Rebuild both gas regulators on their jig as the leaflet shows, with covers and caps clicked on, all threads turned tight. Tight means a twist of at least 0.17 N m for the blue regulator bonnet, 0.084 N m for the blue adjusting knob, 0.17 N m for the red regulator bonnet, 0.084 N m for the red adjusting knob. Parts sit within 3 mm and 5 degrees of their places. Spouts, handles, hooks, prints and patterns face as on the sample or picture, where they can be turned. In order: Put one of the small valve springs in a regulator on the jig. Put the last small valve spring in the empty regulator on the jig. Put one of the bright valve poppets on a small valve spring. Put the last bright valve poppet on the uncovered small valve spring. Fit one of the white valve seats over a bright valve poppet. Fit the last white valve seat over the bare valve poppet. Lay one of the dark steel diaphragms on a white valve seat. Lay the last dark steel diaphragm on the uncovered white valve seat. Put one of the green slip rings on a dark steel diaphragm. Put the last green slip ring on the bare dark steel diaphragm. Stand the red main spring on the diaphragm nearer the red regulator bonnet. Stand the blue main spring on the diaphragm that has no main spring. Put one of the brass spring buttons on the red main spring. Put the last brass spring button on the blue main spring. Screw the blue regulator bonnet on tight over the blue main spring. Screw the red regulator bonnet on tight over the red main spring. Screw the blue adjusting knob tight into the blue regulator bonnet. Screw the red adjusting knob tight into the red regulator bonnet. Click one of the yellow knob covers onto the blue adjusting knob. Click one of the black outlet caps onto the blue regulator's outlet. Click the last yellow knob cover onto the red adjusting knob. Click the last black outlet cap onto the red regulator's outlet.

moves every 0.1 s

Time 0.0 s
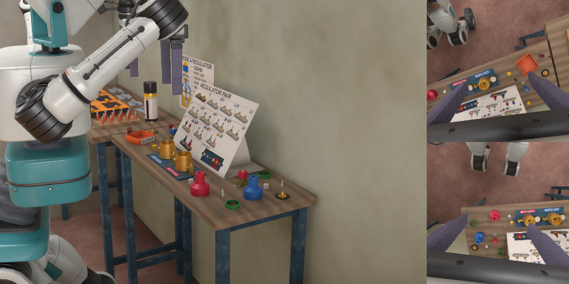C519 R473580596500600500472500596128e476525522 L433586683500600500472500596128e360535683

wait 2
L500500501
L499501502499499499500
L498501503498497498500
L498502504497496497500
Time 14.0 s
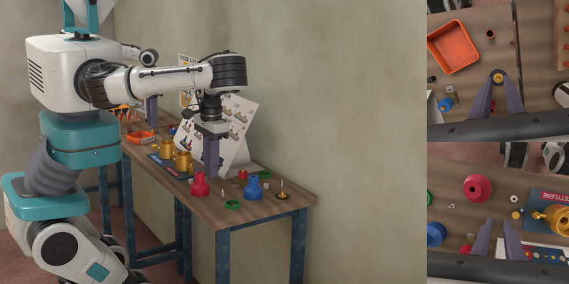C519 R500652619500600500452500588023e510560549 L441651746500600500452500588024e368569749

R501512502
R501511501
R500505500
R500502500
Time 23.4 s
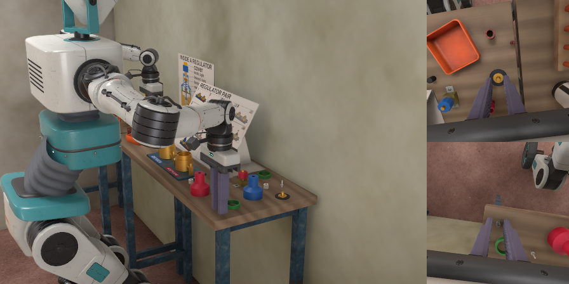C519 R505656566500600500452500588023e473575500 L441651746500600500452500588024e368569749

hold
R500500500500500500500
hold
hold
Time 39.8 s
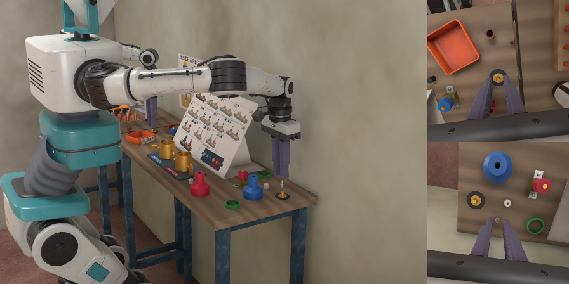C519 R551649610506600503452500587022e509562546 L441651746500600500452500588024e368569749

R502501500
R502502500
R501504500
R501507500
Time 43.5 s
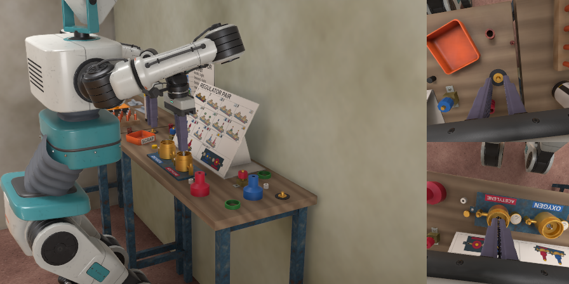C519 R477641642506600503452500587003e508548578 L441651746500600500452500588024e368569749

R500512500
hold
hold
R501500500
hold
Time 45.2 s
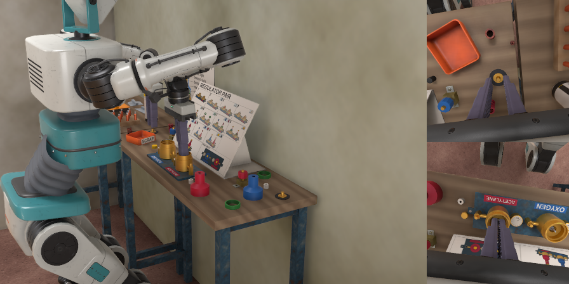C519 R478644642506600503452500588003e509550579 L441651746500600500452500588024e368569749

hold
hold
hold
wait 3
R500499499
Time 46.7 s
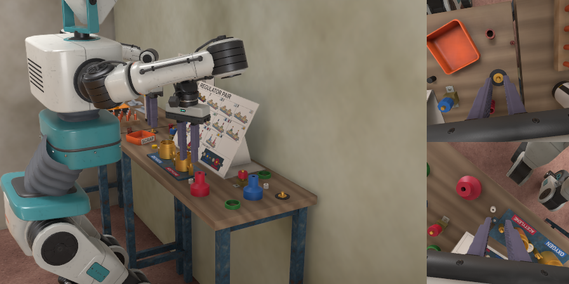C519 R483643622501600502412500547029e509553554 L441651745500600500452500588024e368569749

R504526486498480500500
R501521495499489500500
R500512498499495500500
hold
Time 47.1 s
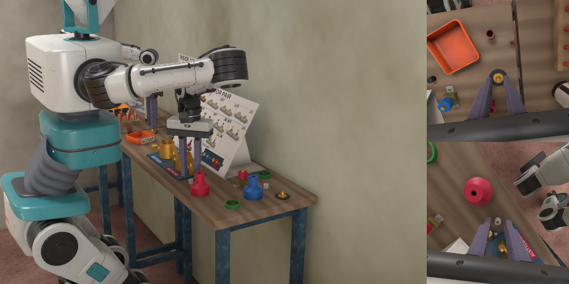C519 R484652618500600500404500528029e510558552 L441651746500600500452500588024e368569749

hold
hold
R500506501
R500511501
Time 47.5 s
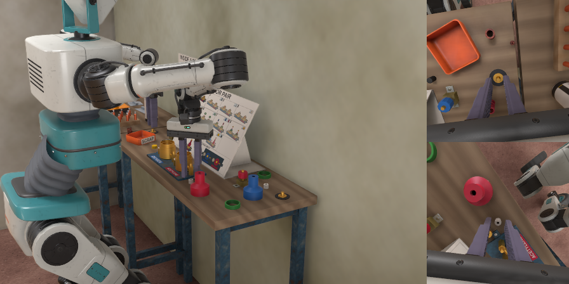C519 R484654618500600500404500528029e510558553 L441651746500600500452500588024e368569749

R500510500
R501505500
R500502500
hold
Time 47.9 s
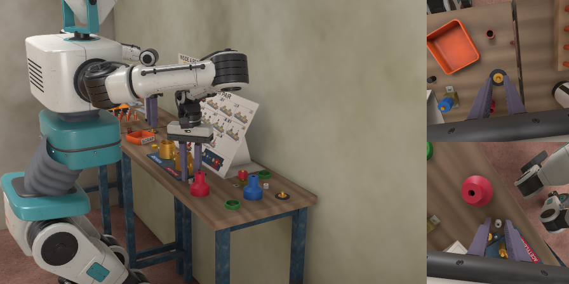C519 R484656618500600500404500528029e511560554 L441651746500600500452500588024e368569749

hold
R500500500500500500481
hold
hold
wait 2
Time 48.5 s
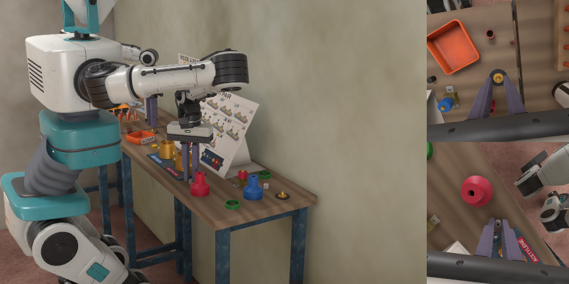C519 R484656618500600500404500528014e511560554 L441651746500600500452500588024e368569749

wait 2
R500500500500501500495
hold
R500500500500500500500
hold
R500498500
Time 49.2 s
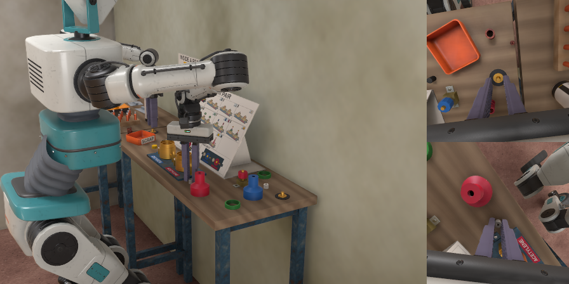C519 R484656618500600500404500528014e511560554 L441651746500600500452500588024e368569749

R499487501
R497475503
R489468512e498480511
R480465522e498476527
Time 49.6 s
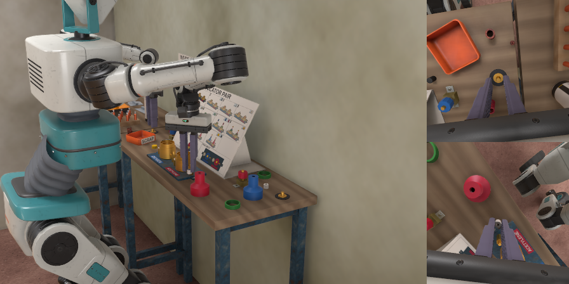C519 R482646620500600500404500528014e510555555 L441651745500600500452500588024e368569749

R472473532e499480542
R467485539e498487554
R469492545e495493558
R475495548e490497557
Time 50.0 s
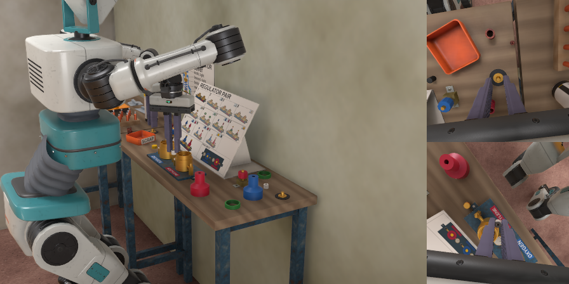C519 R469638637501600499404501528013e508548578 L441651746500600500452500588024e368569749

R482497551
R488499554
R494502553
R497504548
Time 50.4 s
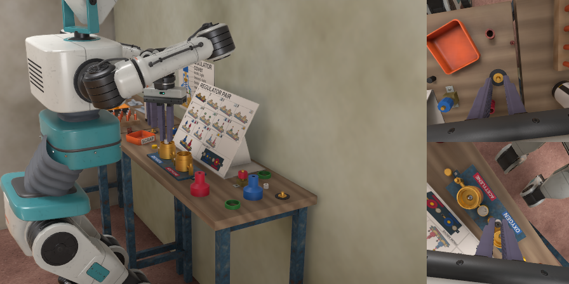C519 R463637660500600499404500528013e502550600 L441651746500600500452500588024e368569749

R499510534
R500513519
R502509507
hold
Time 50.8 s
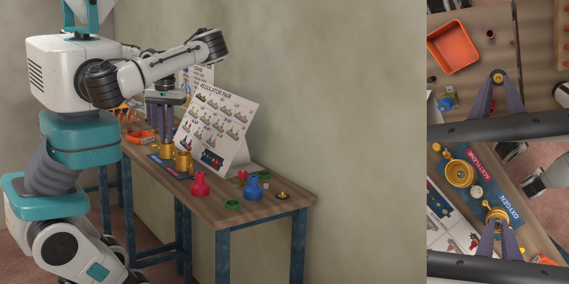C519 R462641670500600500404500528013e499554608 L441651746500600500452500588024e368569749

R501501499
hold
hold
R500501501
R500502501
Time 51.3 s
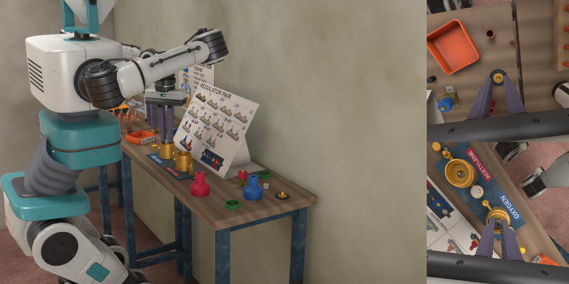C519 R462641670500600500404500528013e499554608 L441651746500600500452500588024e368569749

R501503500
R501503500
hold
hold
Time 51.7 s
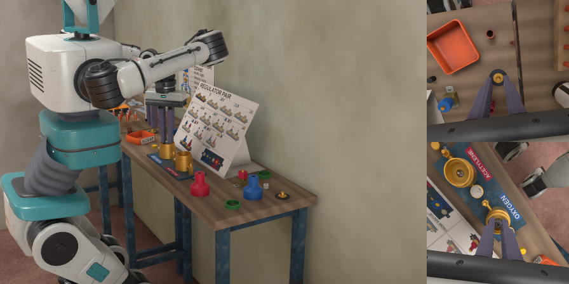C519 R462643670500600500404500528013e499555608 L441651746500600500452500588024e368569749

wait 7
R499500500
hold
hold
hold
hold
R501500500500500500510
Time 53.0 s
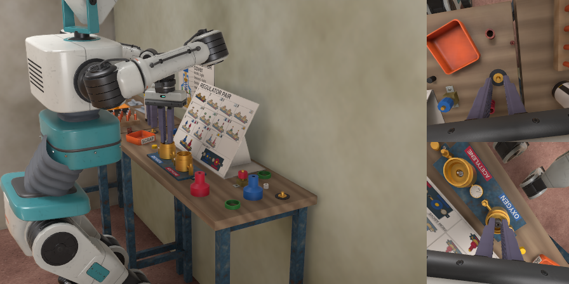C519 R462643670500600500404500528013e499555608 L441651746500600500452500588024e368569749

R501500500500500500505
hold
hold
hold
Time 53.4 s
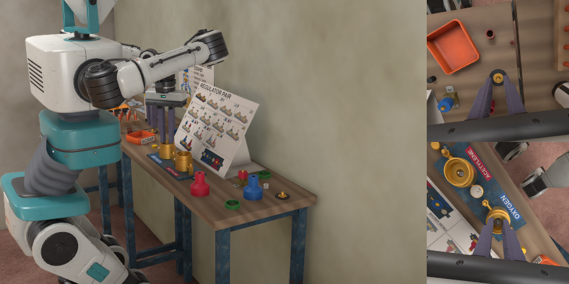C519 R462643670500600500404500528018e499555608 L441651746500600500452500588024e368569749

hold
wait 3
R500498499
R504493495e501493495
R510489488500501500511e505489486
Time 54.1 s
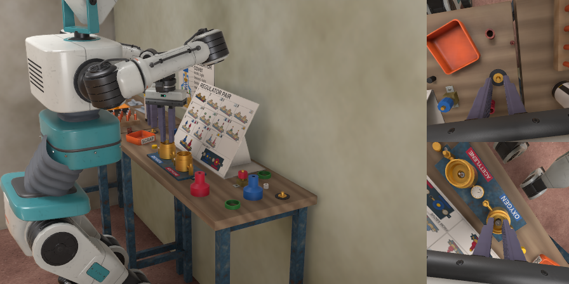C519 R463641669500600500404500528018e500553607 L441651746500600500452500588024e368569749

R520491476500505500500
R530495465500509500500
R534498459500511500500
R535499458499512500500
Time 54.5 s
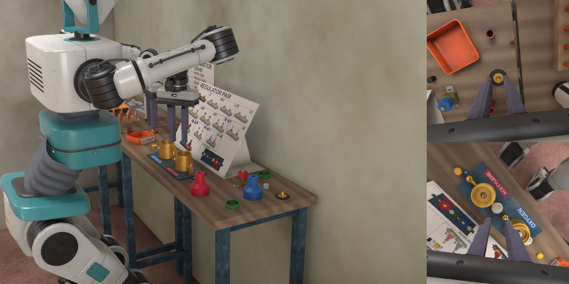C519 R475638655500600501408500539029e506550590 L441651746500600500452500588024e368569749

R537500459499513500500e510498452
R539500461499513500500e507498451
R541500463499513500500e504501452
R543500465499513500500e501504455
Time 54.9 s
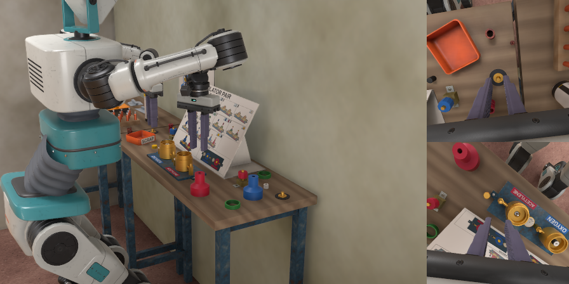C519 R490638640500600500416500555029e510550568 L441651746500600500452500588024e368569749

R544500467499513500500e499506459
R545500468499514499500e497505464
R547500470500513499500e496506470
R548501472500513500500e495505474
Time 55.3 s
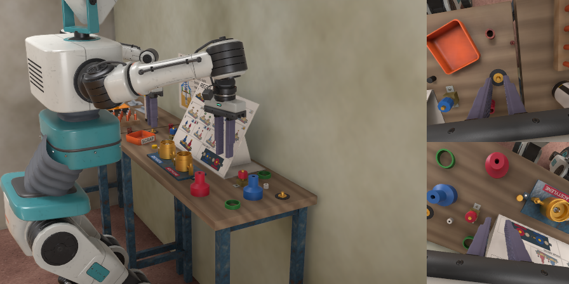C519 R512638624500600500431500572029e509553551 L441651746500600500452500588024e368569749

R548503473499513500500
R547507474499513499500
R544516476500512499500
R538524479500510499500
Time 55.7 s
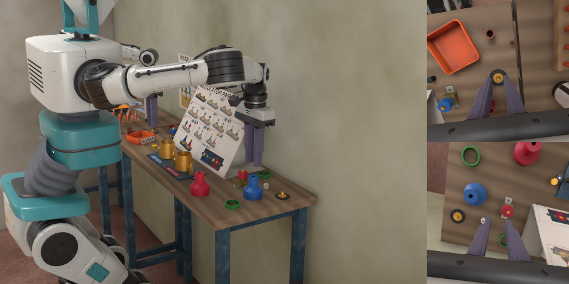C519 R533642612499600500446499584029e508557544 L441651746500600500452500588024e367569749

R525526487500507499500
R512524494
R504514498
hold
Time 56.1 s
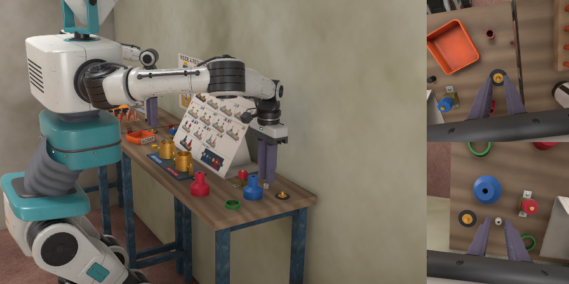C519 R540652608500600500452500588029e508562544 L441651746500600500452500588024e367569749

R500500501
hold
R500501501
R500506501
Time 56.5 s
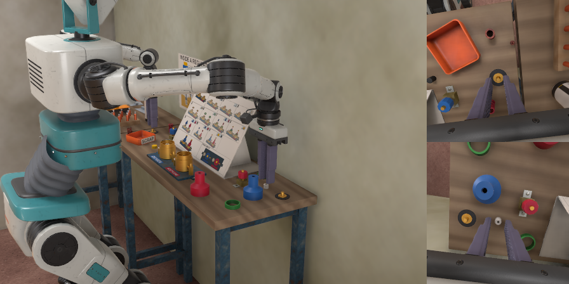C519 R540652609500600500452500588029e508562544 L441651746500600500452500588024e368569749

R500511500
R500510500
R500505500
hold
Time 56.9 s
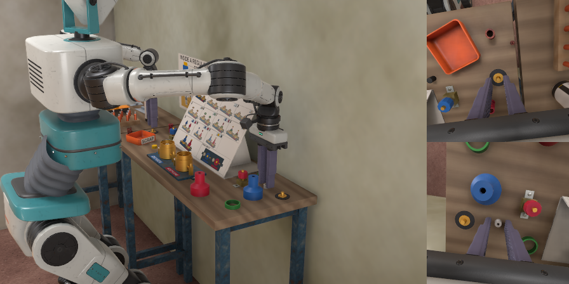C519 R540656609500600500452500588029e509564545 L441651746500600500452500588024e368569749

hold
R500500500500500500481
hold
hold
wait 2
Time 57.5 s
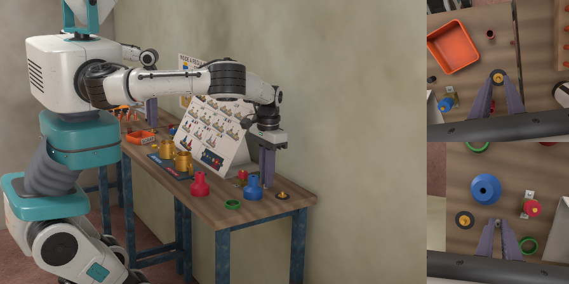C519 R540656609500600500452500588014e509564545 L441651746500600500452500588024e368569749

hold
R500500500500500500496
R500500500500500500505
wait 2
R496489500e499492499
R489477500
R476470499
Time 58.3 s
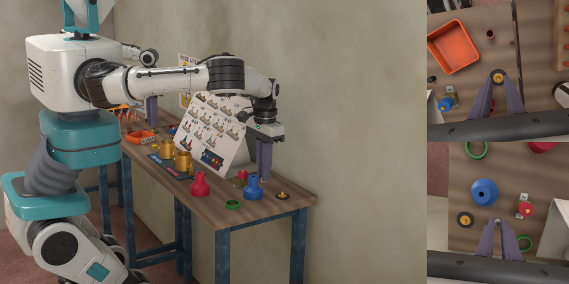C519 R536649609501600500452500588014e508561543 L441651746500600500452500588024e368569749

R463470499
R455474506
R452480514
R452487522e502486514
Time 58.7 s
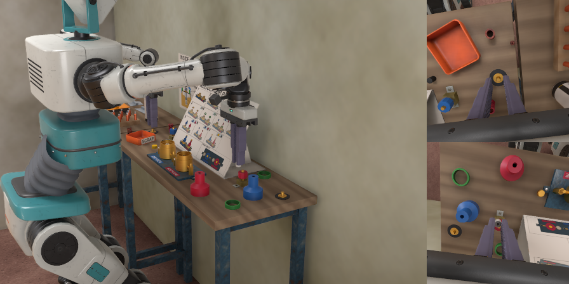C519 R517638613501600500452500588014e506556539 L441651746500600500452500588024e368569749

R453492527
R455496531
R456498534
R457500535500500501500e506490543
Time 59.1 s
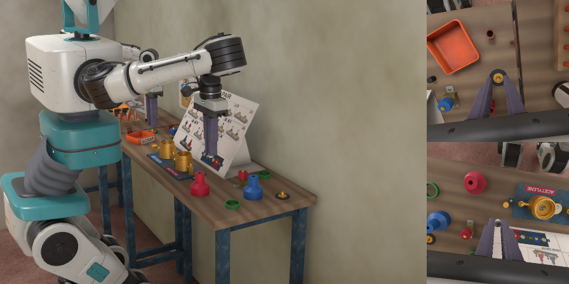C519 R499637625501600500452501588014e508551553 L441651746500600500452500588024e368569749

R457500535e503490546
R459502534e500494547
R463505530e498498543
R475509521
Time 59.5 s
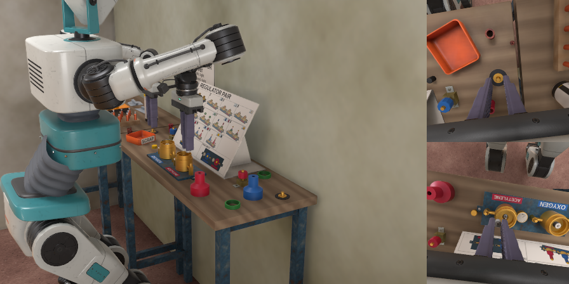C519 R480638640501600499452501588014e509547574 L441651746500600500452500588024e368569749

R487512511
R495509505
hold
hold
hold
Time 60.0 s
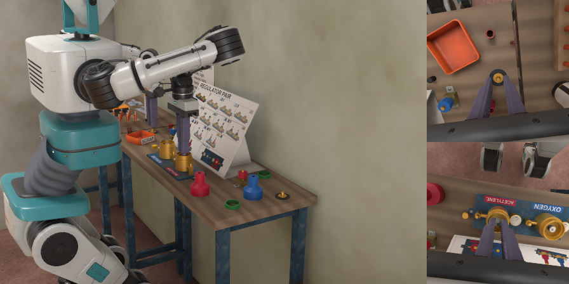C519 R478641642500600500452500588014e509549579 L441651746500600500452500588024e368569749

R501501499
hold
R500503500
R500504500
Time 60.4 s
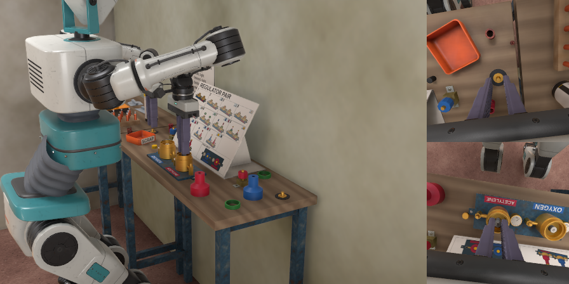C519 R478642642500600500452500588014e509549579 L441651746500600500452500588024e368569749

hold
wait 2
R500500500500500500510
R500500501500500500505
hold
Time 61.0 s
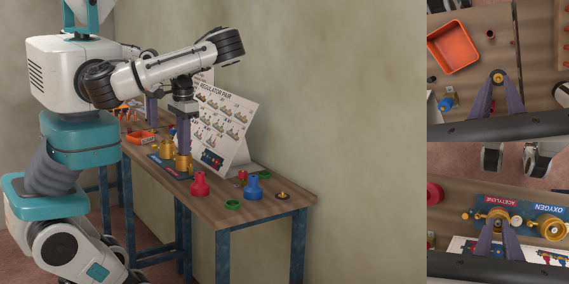C519 R478643642500600500452500588018e509550579 L441651746500600500452500588024e368569749

hold
hold
hold
hold
hold
